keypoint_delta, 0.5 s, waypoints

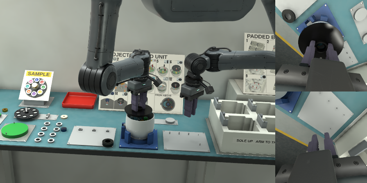R 239 622 1238, 0 100 0, 70 0 72, 19. L 32 627 1285, 0 100 -1, 74 0 67, 32. Base. Camera 780, 2 40 92, 100 -4 0

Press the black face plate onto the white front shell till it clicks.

R500500500 L507506492494501493508501507 B500500500
